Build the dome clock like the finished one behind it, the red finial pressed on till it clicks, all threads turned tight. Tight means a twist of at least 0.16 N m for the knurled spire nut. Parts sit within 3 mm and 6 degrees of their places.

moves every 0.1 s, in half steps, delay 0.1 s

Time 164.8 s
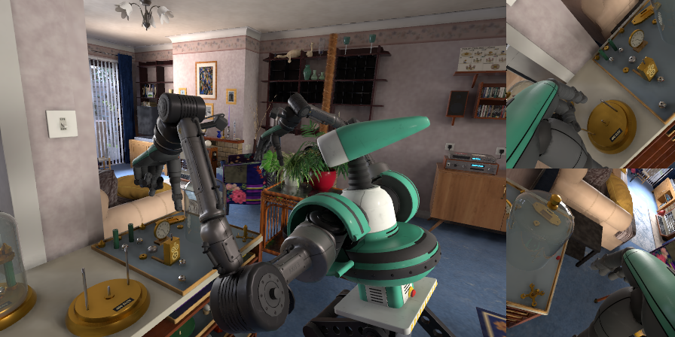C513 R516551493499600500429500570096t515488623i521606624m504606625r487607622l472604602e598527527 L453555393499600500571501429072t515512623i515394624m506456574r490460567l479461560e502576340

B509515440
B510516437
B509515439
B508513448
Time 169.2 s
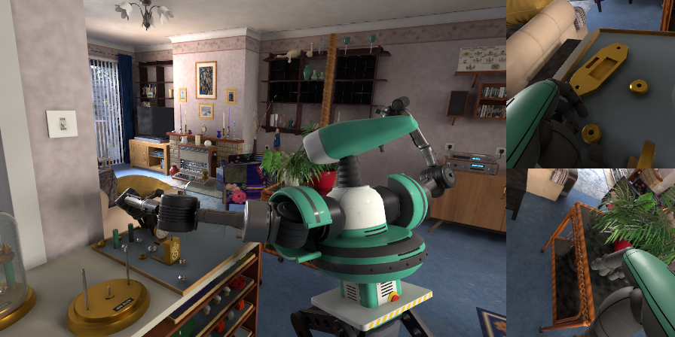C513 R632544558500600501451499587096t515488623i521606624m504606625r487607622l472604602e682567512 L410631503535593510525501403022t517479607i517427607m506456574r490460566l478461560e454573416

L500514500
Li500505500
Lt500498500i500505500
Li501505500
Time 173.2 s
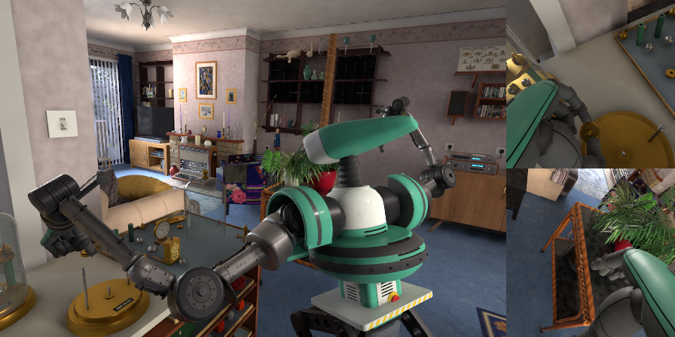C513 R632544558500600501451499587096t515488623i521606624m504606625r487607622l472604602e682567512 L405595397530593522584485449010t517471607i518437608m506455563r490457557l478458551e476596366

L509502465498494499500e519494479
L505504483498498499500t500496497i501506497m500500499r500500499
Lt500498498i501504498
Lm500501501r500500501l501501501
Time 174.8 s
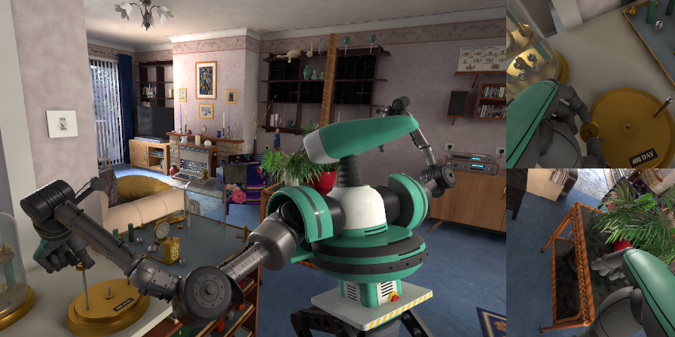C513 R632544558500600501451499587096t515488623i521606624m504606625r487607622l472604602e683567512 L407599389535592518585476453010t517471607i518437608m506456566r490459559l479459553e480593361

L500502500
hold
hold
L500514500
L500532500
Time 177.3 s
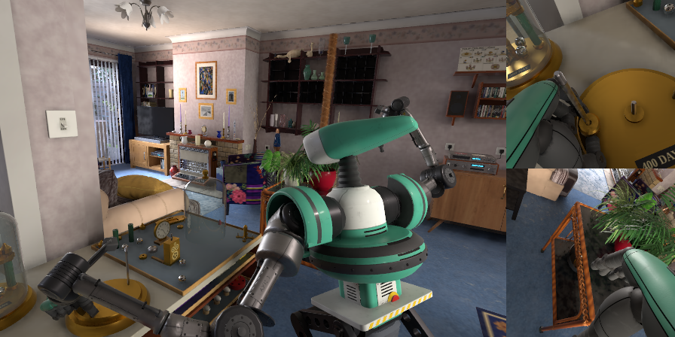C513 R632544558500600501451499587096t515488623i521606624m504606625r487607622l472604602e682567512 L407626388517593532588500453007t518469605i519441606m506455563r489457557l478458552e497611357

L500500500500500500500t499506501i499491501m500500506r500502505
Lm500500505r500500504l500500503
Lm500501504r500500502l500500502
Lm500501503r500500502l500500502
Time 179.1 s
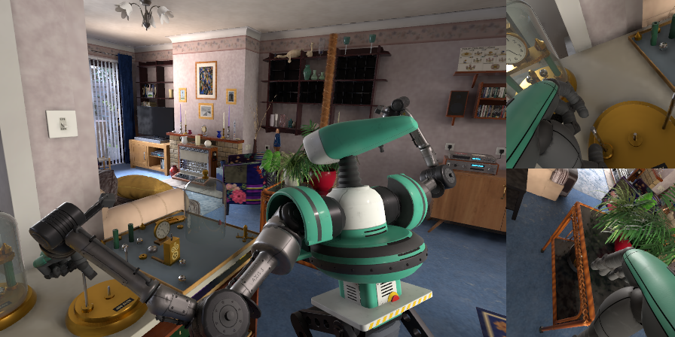C513 R632544558500600501451499587096t515488623i521606624m504606625r487607622l472604602e682567512 L407599388517593532588501453022t517479607i517428608m506456574r490460566l479461560e489602357

hold
hold
hold
R501496498 L500496500
R503484497e500488500 L501486498502500501500e493500506
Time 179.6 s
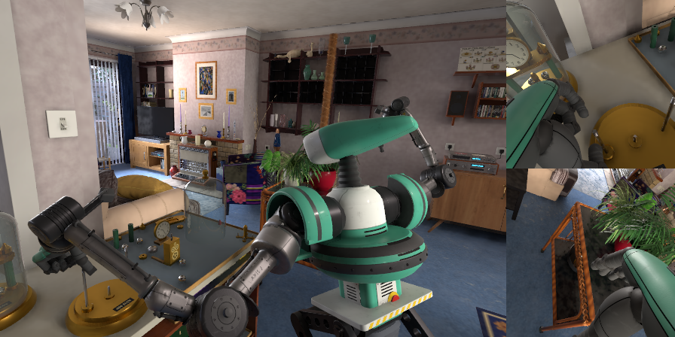C513 R632544558500600501451499587096t515488623i521606624m504606625r487607622l472604602e682567512 L407598388517593532588500452022t517479607i517428608m506456574r490460566l479461560e488600357

R504470495502500501500e501474496 L501474498e492492510
R502458494e502462494 L501462498e490480509
R501452496e497456501 L503452499e487472510
R501454498e497456501 L503454499500500500500e490470509
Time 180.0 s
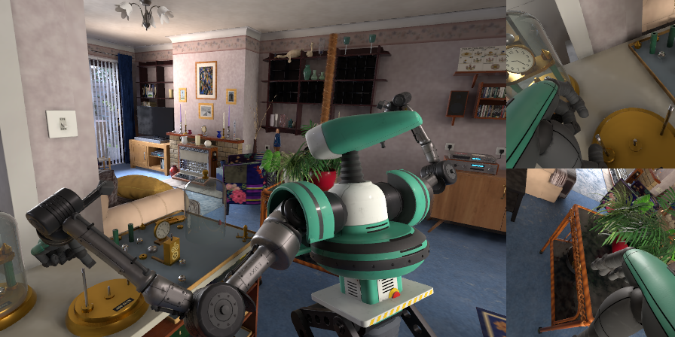C513 R632538557499600502451498587096t515488623i521606624m504606625r487607622l472604602e682562512 L407592388516593533588501452022t517479607i517428608m506456574r490460566l479461560e486598359

R499458502e502454494 L499456502e494464504
R500458500e504456491 L500460500e497464501
R503462499e504460491 L500464500e497466501
R500466500e506464491 L500466500e499468502
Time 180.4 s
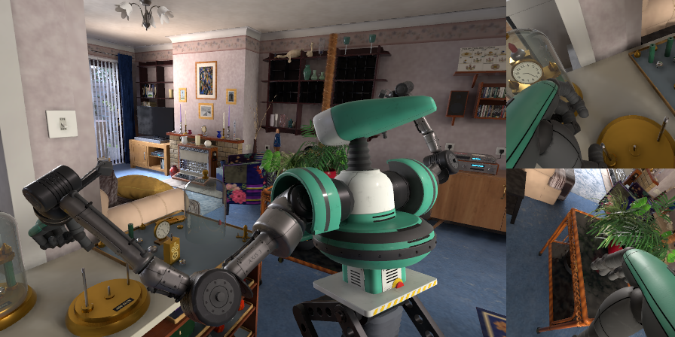C513 R632528557499600502451498587096t515488623i521606624m504606625r487607622l472604602e682552511 L407582388516593533588501452022t517479607i517428608m506456574r490460566l479461560e484591360

R499464502e503460493 L500462500e499464502
R499458502e502456494 L500458500e497460503
R500456500e502454494 L499456502e497460503
R500456500e500456496 L499456502e497460503
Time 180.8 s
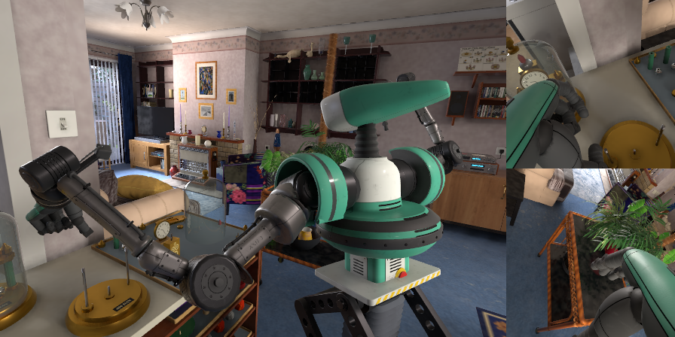C513 R632520557499600501451498587096t515488623i521606624m504606625r487607622l472604602e683542510 L407574388516593533588501452022t517479607i517428608m506456574r490460566l479461560e484583361

R499460502e501458496 L500460500e497462503
R499464504e502460494 L500462500e499464504
R499462502e500460496 L499462502e498462506
R499460502e498458499 L499460502e495462507
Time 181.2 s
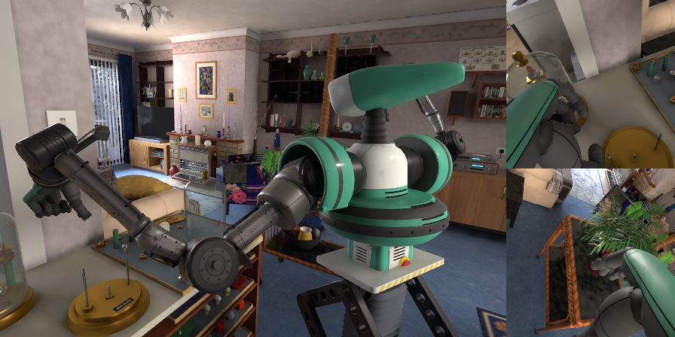C513 R632511557499600501451498587096t515488623i521606624m504606625r487607622l472604602e683533509 L407565388516593533588501453022t517479607i517428608m506456574r490460566l479461560e483574361

R499464502e498462499 L499462502498500499500e496464509
R499474504e505466493 L499472502e498470510
R499486504 L499486502e497484512
R499498502498500499500 Le496498511
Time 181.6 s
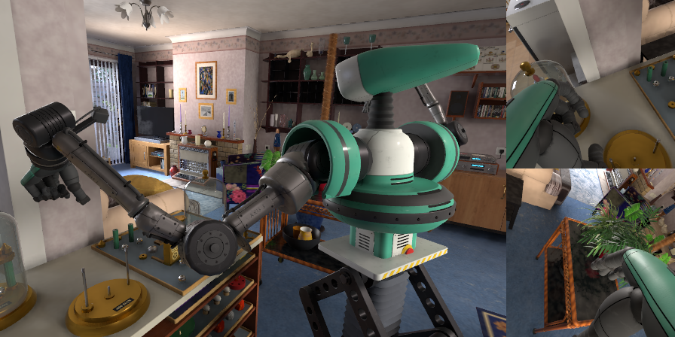C513 R632503558499600501451498587096t515488623i521606624m504606625r487607622l472604602e683525508 L407557388516593532588501453022t517479607i517428608m506456574r490460566l479461560e482567363

Re492504510
hold
hold
hold
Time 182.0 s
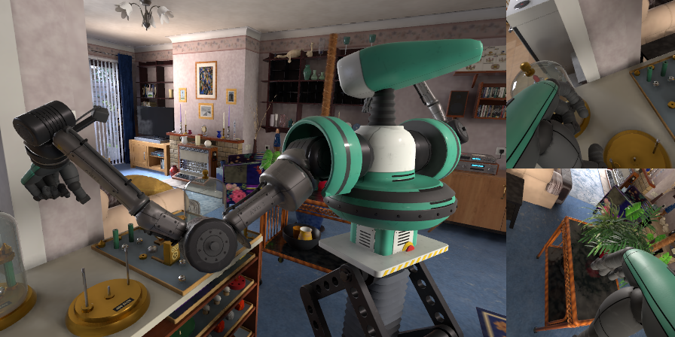C513 R632503558500600500451500587096t515488623i521606624m504606625r487607622l472604602e683524508 L406557388517593532588501453022t517479607i517428608m506456574r490460566l479461560e482567365

L503510520500508500500
L504526545500514500500
L502548561500520500500
L502564567500524500500
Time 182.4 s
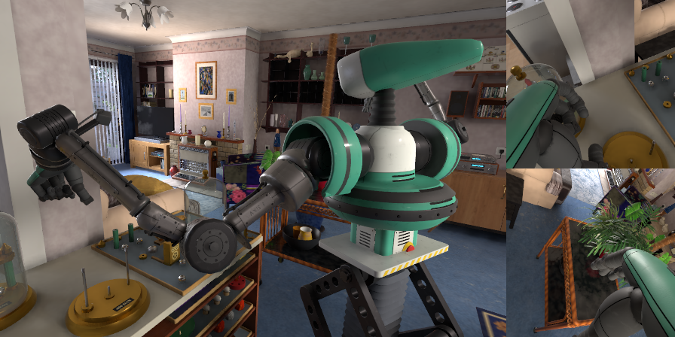C513 R632503558500600501451499587096t515488623i521606624m504606625r487607622l472604602e683524508 L407560393518593531585501448022t517479607i517428608m506456574r490460566l479461560e482568365

L504574568500524500500
L504576566502524501500
L505576564502526501500
L504574566502524501500
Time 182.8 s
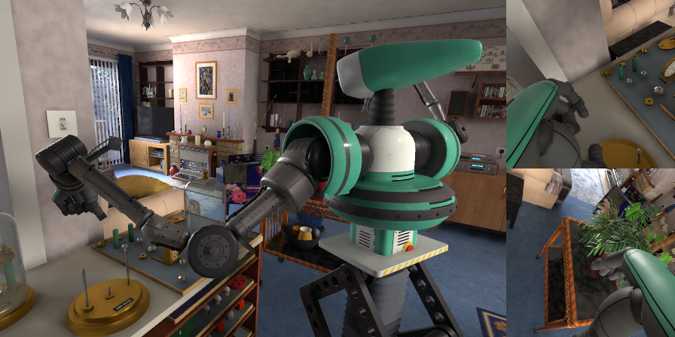C513 R632503558500600501451499587096t515488623i521606624m504606625r487607622l472604602e682524508 L408575408524593527575500433022t517479607i517428608m506456574r490460566l479461560e484573369

R500498500 L505574569502524501500
L507574569500524500500
L507574569500524500500
L508572572502524501500
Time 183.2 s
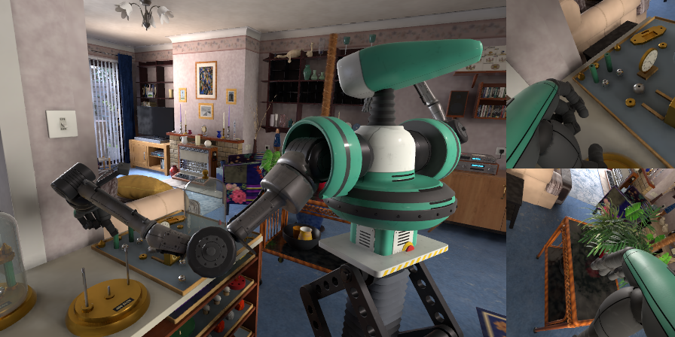C513 R632503558500600501451499587096t515488623i521606624m504606625r487607622l472604602e682524508 L409592422529593522561500420022t517479607i517428608m506456574r490460566l479461560e484576373

L508570572502524501500
L510568575502522501500
L511566575502522501500
L511564575500522500500
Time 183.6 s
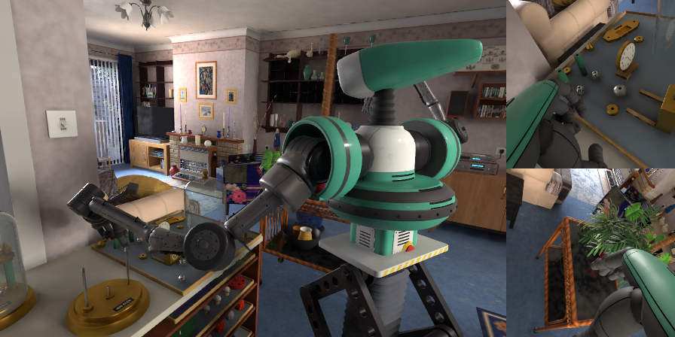C513 R632503558500600501451499587096t515488623i521606624m504606625r487607622l472604602e682524509 L411607438532593517545500411022t517479607i517428608m506456574r490460566l479461560e481578381

L510560573499522502500
L509554564501520503500
L507542548502514501500
L505530532500510500500
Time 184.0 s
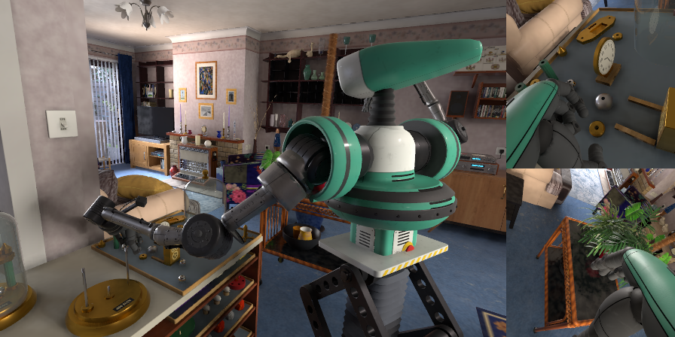C513 R632503558500600501451499587096t515488623i521606624m504606625r487607622l472604602e682524509 L413621453534593511530500404022t517479607i517428608m506456574r490460566l479461560e478578393

L502516516
hold
hold
hold
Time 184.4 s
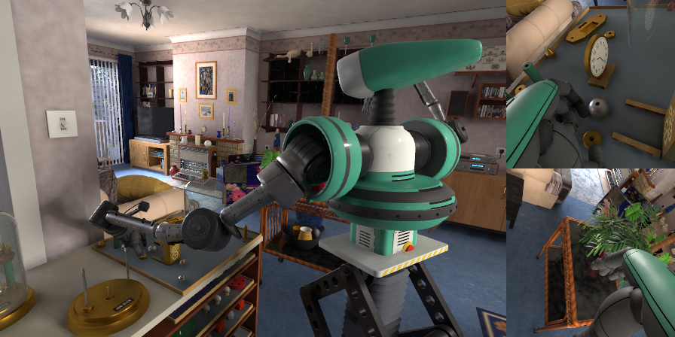C513 R632503558500600501451499587096t515488623i521606624m504606625r487607622l472604602e682524509 L413625458535593509525500403022t517479607i517428608m506456574r490460566l479461560e476577398

hold
L498514499
L494526498501500503500
L496528499
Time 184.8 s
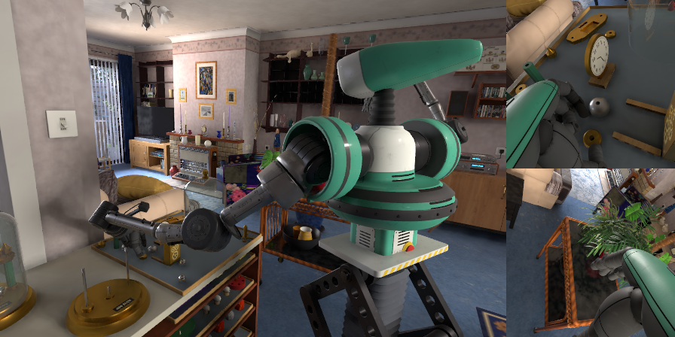C513 R632503558500600501451499587096t515488623i521606624m504606625r487607622l472604602e682524509 L413626458535593509525500403022t517479607i517428608m506456574r490460566l479461560e477577398

L498526499t500497500i500503500
L500520500t500495500i500505500
L500512500i500505500
Li500505500
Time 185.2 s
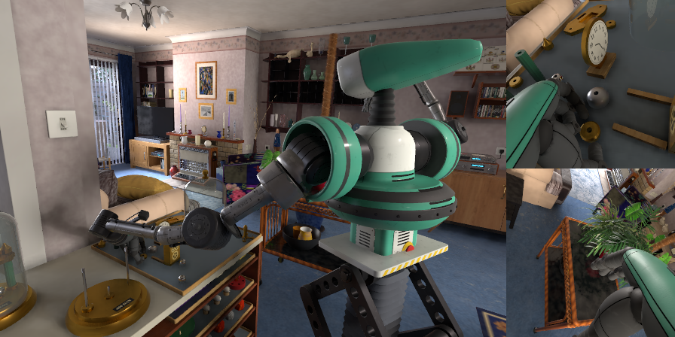C513 R632503558500600501451499587096t515488623i521606624m504606625r487607622l472604602e682524509 L412632458534594510525501403018t517476607i517430608m506456574r490460566l479461560e477577400

Lt500498500i500505500
Lt500498500i500505500
Lt501497500i501505500
Lt500496500i500500499
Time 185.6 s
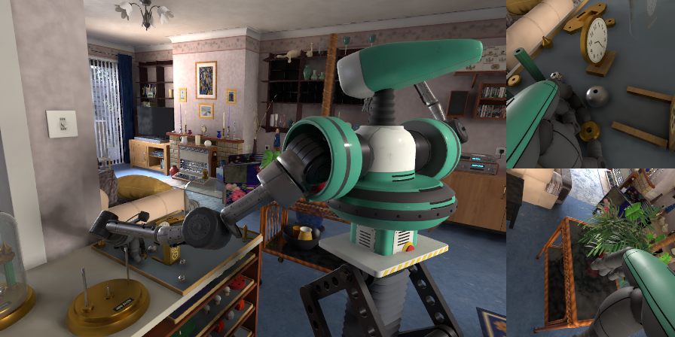C513 R632503558500600501451499587096t515488623i521606624m504606625r487607622l472604602e682524509 L412633457534594510525501403013t517474607i518436608m506457574r490460566l479461560e476577400

Lt500499499i500502499r500500499
Lt500497498i501504498m500500498r500499498l500499498
L502494501t500495497i501507497m500500497r500500497l501500497
L500484500t500497498i501504498m500500497r500500497l501500497
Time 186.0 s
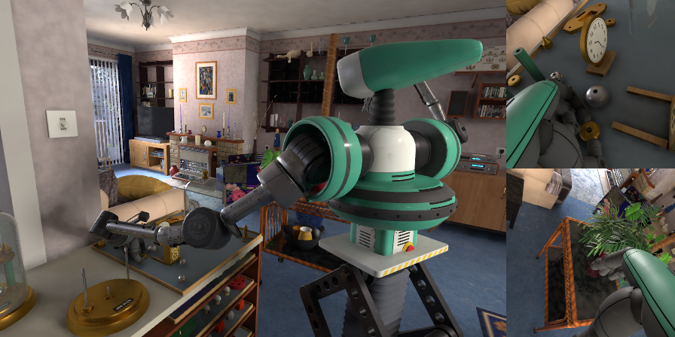C513 R632503558500600501451499587096t515488623i521606624m504606625r487607622l472604602e682524509 L412633457534594510525501403011t517472606i518437608m506457573r490460565l479461559e476577400

L500474500t500500499i500502499m500500497r500500497l501500498
L500470500m500500497r500500497l500500498
L500480500m500500497l500499498
Lr500499498
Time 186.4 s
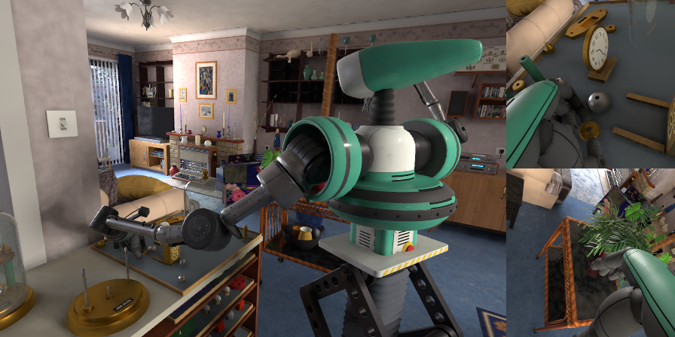C513 R632503558500600501451499587096t515488623i521606624m504606625r487607622l472604602e682524509 L413628458534594510525501403011t517472606i518437608m506456569r490460562l479461556e477577399

hold
hold
L505478493500496500500
L513456484500492500500
